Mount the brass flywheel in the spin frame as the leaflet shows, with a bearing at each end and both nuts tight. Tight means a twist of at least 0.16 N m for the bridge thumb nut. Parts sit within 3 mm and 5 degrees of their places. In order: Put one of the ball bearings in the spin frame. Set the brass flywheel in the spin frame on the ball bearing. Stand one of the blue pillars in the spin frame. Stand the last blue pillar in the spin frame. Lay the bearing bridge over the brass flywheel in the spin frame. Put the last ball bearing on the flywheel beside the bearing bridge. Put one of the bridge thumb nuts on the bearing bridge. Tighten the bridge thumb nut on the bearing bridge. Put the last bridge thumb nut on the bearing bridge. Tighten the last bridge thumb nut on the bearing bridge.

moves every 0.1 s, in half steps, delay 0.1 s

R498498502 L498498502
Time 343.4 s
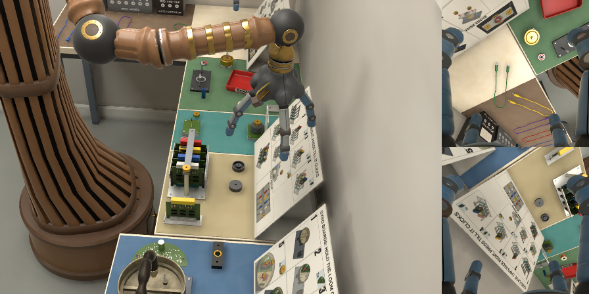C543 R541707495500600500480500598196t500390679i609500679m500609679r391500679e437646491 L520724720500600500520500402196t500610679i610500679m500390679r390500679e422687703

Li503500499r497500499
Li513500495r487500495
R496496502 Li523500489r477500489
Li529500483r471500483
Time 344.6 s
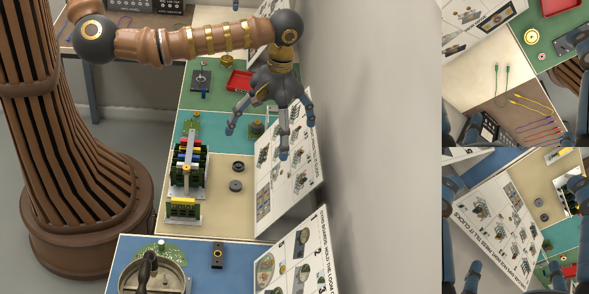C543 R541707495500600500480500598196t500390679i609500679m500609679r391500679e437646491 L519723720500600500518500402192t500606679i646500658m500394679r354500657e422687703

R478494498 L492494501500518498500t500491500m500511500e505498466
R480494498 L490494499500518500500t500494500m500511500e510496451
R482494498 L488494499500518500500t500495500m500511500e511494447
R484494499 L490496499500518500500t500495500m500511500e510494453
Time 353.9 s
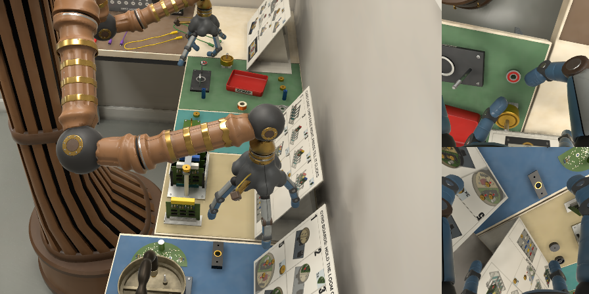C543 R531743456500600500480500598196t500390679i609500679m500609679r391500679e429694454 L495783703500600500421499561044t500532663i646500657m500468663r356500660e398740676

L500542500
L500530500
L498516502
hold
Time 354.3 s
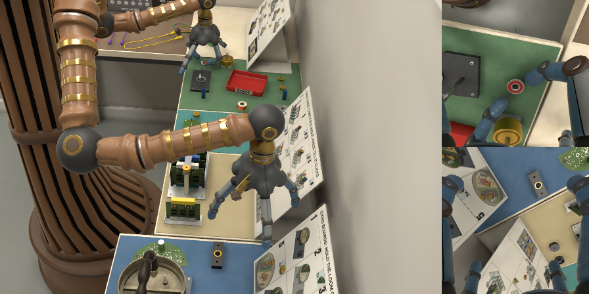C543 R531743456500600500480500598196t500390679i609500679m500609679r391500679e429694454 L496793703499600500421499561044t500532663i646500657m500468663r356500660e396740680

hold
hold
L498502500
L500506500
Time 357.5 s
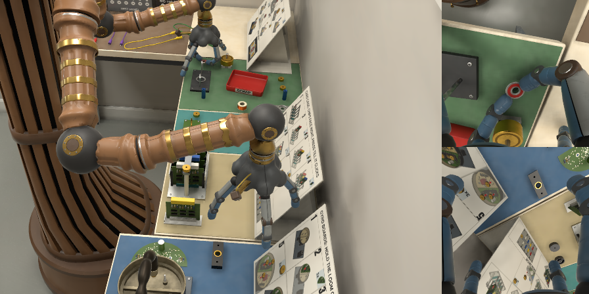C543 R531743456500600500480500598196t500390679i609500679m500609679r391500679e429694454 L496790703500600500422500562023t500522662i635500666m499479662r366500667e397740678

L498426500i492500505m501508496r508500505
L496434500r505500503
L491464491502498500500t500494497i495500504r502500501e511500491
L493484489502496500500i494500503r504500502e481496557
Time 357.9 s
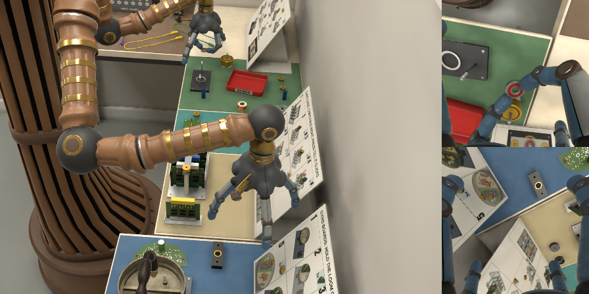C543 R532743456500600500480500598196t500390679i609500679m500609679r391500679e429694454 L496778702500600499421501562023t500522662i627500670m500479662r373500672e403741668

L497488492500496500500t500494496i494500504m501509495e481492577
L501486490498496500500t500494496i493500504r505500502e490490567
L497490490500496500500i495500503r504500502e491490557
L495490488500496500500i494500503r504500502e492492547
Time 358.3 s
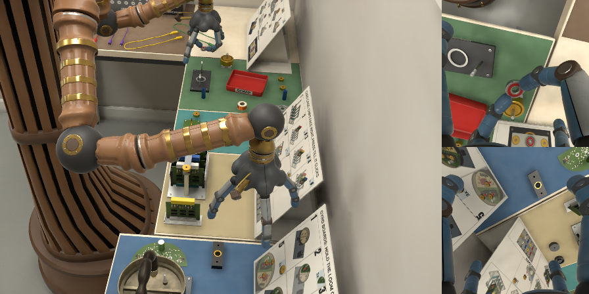C543 R531743456500600500480500598196t500390679i609500679m500609679r391500679e429694454 L496775699500600501419499559023t500522663i620500675m500479663r378500674e399739685

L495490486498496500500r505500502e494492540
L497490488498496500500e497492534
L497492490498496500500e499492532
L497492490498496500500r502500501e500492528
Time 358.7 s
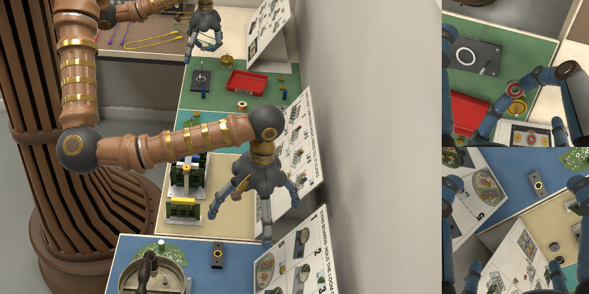C543 R531743456500600500480500598196t500390679i609500679m500609679r391500679e429694454 L496773696499600501417499556023t500522663i616500677m500479663r383500676e398737693

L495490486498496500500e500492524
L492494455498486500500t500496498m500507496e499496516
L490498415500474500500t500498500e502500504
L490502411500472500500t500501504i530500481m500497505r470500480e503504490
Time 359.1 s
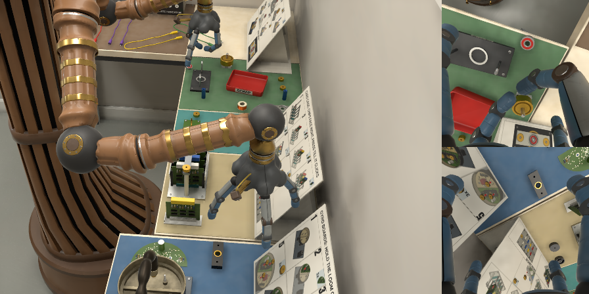C543 R531743456500600500480500598196t500390679i609500679m500609679r391500679e429694454 L495772685500600500411499546006t500515659i616500677m500489657r384500677e397736696

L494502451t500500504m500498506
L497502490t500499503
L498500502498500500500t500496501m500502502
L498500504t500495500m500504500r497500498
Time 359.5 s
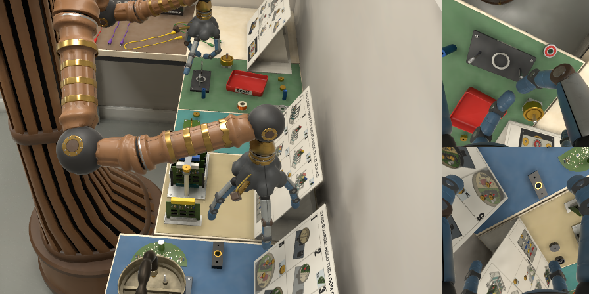C543 R531743456500600500480500598196t500390679i609500679m500609679r391500679e429694454 L494772679499600500409499540009t500515663i645500659m500487663r356500659e398736695

Lt500495500m500505500
Lt500495500m500505500
L494498501500502500500t500503500m500496500
L477500508500516500500t500510500m500489500
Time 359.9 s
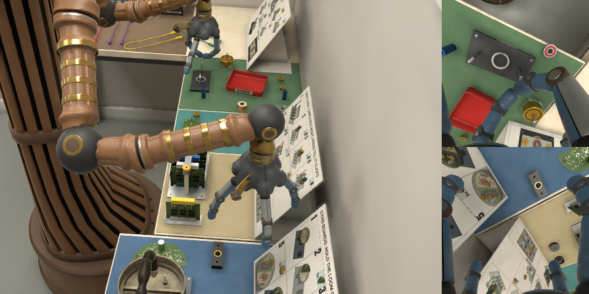C543 R531743456500600500480500598196t500390679i609500679m500609679r391500679e429694454 L494772679499600500409499541000t500509663i646500658m500491663r354500657e397736695

L456502516500532498500t500516500m500484500
L438504525498548498500t500518500m500482500
L427508530498562500500t500513500m500486500
L435514530498570502500e451442604
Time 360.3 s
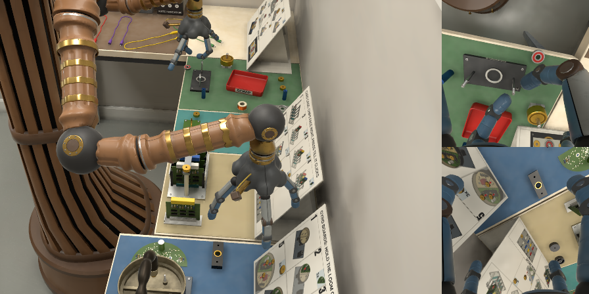C543 R531743456500600500480500598196t500390679i609500679m500609679r391500679e429694454 L482773683501600501428500570037t500529663i646500658m500473662r354500658e385729713

L451520530498572502500e467440597
L469526527498572502500e485442583
L484530527498570502500e498446572
L499532528500568500500e514450564
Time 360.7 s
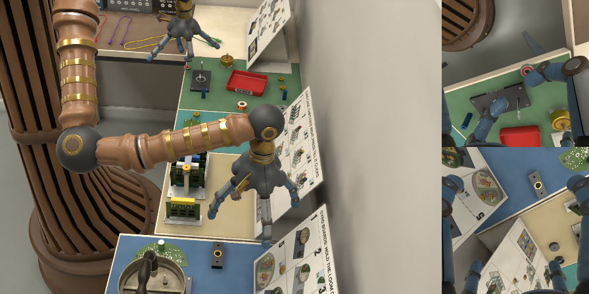C543 R531743456500600500480500598196t500390679i609500679m500609679r391500679e429694454 L475779689500600500475500597043t500531663i646500658m500469663r354500658e381716732

L510534525500562500500e525458552
L514528519498546500500e527470537
L513518513498532500500
L507508507500516498500
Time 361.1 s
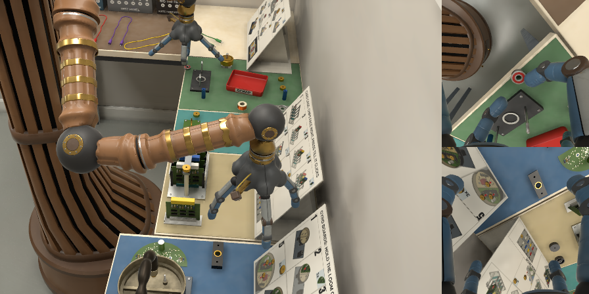C543 R532743456500600500480500598196t500390679i609500679m500609679r391500679e429694454 L478785693499600500513500599043t500531663i646500658m500469663r354500658e386709741

hold
hold
hold
hold
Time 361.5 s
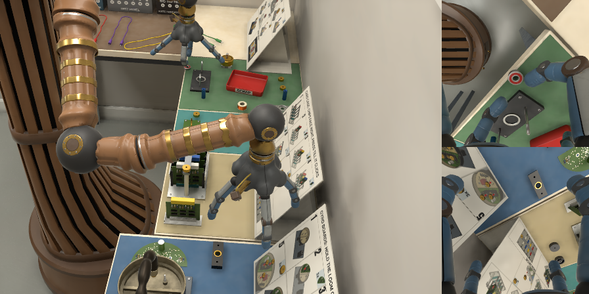C543 R531743456500600500480500598196t500390679i609500679m500609679r391500679e429694454 L478785693500600500514500599043t500531663i646500658m500469663r354500658e386708742

hold
L498502500
hold
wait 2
L500518502
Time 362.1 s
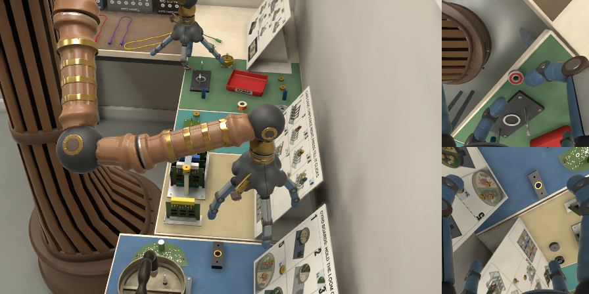C543 R531743456500600500480500598196t500390679i609500679m500609679r391500679e429694454 L479786693500600500514500599043t500531663i646500658m500469663r354500658e386708741

L500534504498500500500
L500538502
L498534504
L498526502
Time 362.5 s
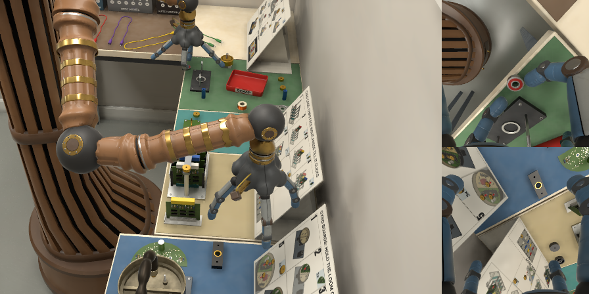C543 R531743456500600500480500598196t500390679i609500679m500609679r391500679e429694454 L479793693500600499514501599043t500531663i646500658m500469663r354500658e386710740

L498518502
L498508502
L498502502
Lt500497500m500502500
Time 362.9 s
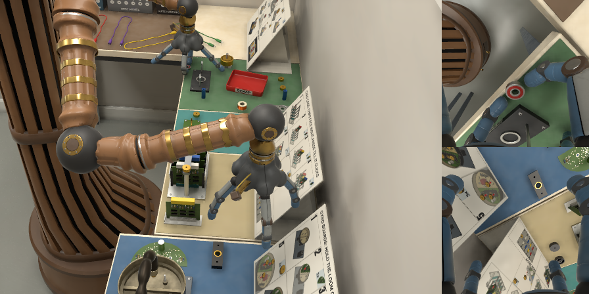C543 R531743456500600500480500598196t500390679i609500679m500609679r391500679e429694454 L479796693500600500514500599043t500531663i646500658m500469663r354500658e386711739

Lt500495500m500505500
hold
Lt500496500m500505500
Lt500496500m500505500
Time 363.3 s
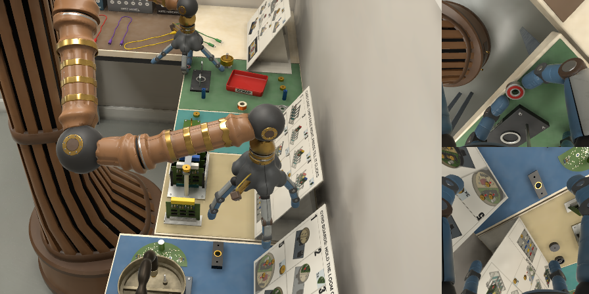C543 R531743456500600500480500598196t500390679i609500679m500609679r391500679e429694454 L479796693500600500514500599034t500527662i646500658m500473663r354500658e386711739

Lt500496500
Lt500496500m500505500
Lt500501500m499500500
Lt500499499i499500501m500503498r502500501
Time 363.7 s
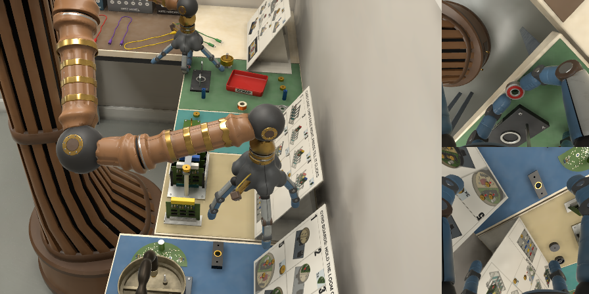C543 R531743456500600500480500598196t500390679i609500679m500609679r391500679e429694454 L479796693500600500514500599027t500523663i646500658m500477663r354500658e386710739

Lt500496497i496500504m500507495r505500505
Lt500494496i491500507m500509494r508500506
Li491500507r508500506
Li492500506m500508495r508500506
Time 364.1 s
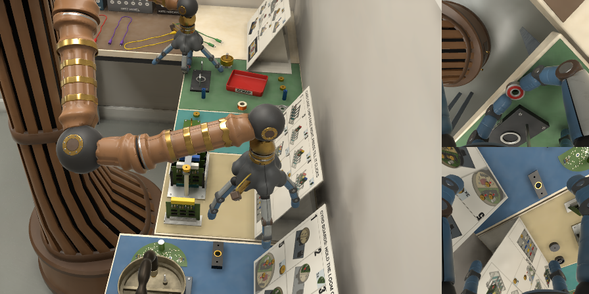C543 R531743456500600500480500598196t500390679i609500679m500609679r391500679e429694454 L479796693500600500514500599025t500523662i638500664m500478661r361500663e386711739

Lt500495497i492500506r508500506
Li492500505m500508496r508500505
L498496502i492500505r508500505
L496476502i492500505r508500505
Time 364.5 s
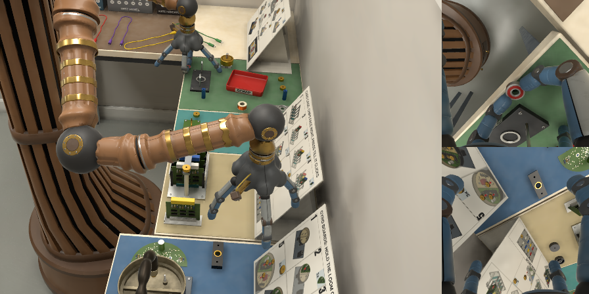C543 R531743456500600500480500598196t500390679i609500679m500609679r391500679e429694454 L479796693501600500514500599025t500523662i630500670m500478661r365500666e386710739

L498450502t500494497i492500505r508500505
L500422502i492500504r508500505
L496406500500498502500i496500502r508500505
L483414488500480502500i497500501m500509495r509500504
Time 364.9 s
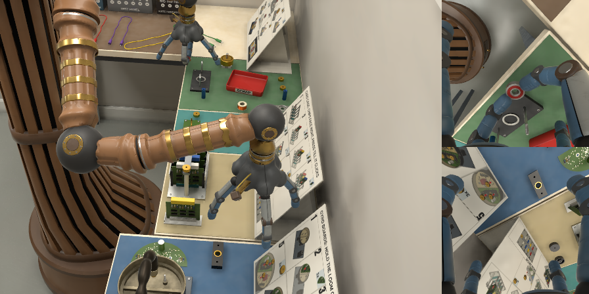C543 R531743456500600500480500598196t500390679i609500679m500609679r391500679e429694454 L479783693501600500514500599025t500522662i620500675m500478662r375500672e386709741

L472438477500458502500i497500501r508500504
L465468467500440500500e470538453
L463494461500428500500i497500501e467548439
L486516457500424502500e485560422
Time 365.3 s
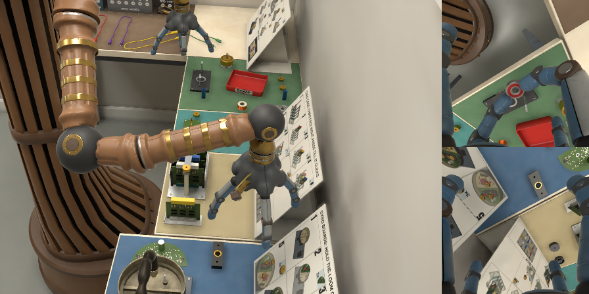C543 R531743456500600500480500598196t500390679i609500679m500609679r391500679e429694454 L472772687501600500471501596024t500522662i617500677m500479662r384500677e379715733

L514530455500426502500
L542540456500426502500
L558548455500426502500
L568550456500432500500
